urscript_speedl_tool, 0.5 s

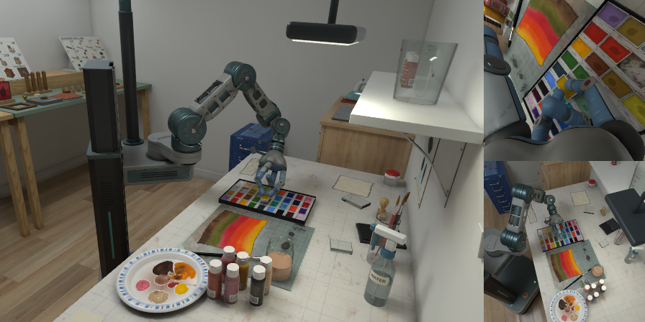R 131 580 1130, -18 76 -62, 34 65 68, 84, tips 0 -126 136, 13 0 159, 0 -23 98, -14 0 159. Base. Camera 629, 2 38 93, 100 -6 0

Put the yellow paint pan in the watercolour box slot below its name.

speedl(in_tool([-0.001, 0.015, 0.018, 0.00, 0.00, 0.00]), a=5)
rq_move(121)
set_thumb([0.000, 0.000, 0.000])
set_index([0.000, 0.000, 0.000])
set_middle([0.000, 0.000, 0.000])
set_ring([0.000, 0.000, 0.000])
set_base([0.000, 0.000, 0.000])
